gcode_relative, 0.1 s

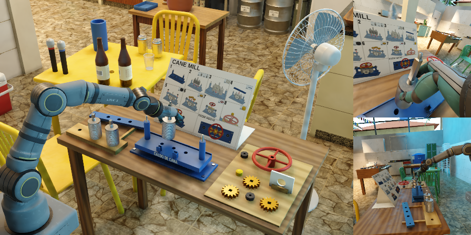R 629 -164 157, 41 30 -86, 59 -81 -1, 48, tips 13 10 105, 16 73 108, 3 70 105. Base. Camera -473 -908 985, 72 46 -52, 54 -84 0

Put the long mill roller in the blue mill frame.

G91 G1 X-2.7 Y-3.6 Z-5.2 A0.1 B0.0 C-0.5 S33.2
